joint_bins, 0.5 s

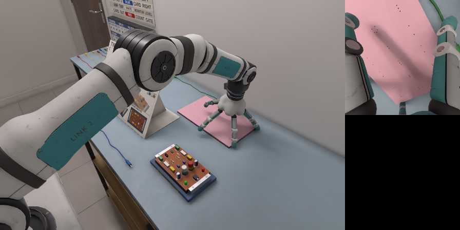R joints -5 65 55 11 59 90, 765 102 812, 0 17 -99, -1 -99 -17, 158, tips 0 -117 127, 109 -35 133, 70 97 127, -69 96 129, -111 -36 130. Torso joints 653. Base. Camera 195 -317 1403, 47 64 -61, 77 -63 -7

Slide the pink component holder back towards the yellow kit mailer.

113 135 115 127 131 144 255 128 128 128 128 128 128 128 128 128 127 128 128 128 128 128 128 128 128 128
